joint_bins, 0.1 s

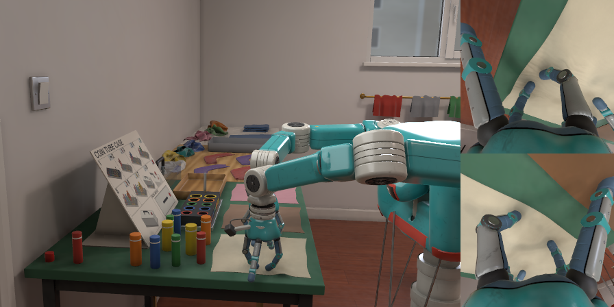R joints 92 27 -79 75 91 -83 -90, 516 -46 13, -1 0 -100, -91 41 1, 62, tips 0 -41 123, 95 0 110, 0 34 124, -95 0 110. L joints 101 39 -101 76 -71 70 28, 549 149 11, -2 0 -100, 92 -40 -1, 14, tips 0 13 121, 96 0 109, 0 -14 122, -96 0 109. Torso joints 312. Base. Camera 715 1148 481, -8 -98 -19, -100 8 1

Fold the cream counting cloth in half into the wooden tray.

128 128 128 128 128 128 128 114 128 128 128 128 128 128 128 128 128 128 128 128 128 128 128 128 128 128 128 67 128 146 128 128 128 128 128 129 128 128 128 128 128 128 128 128
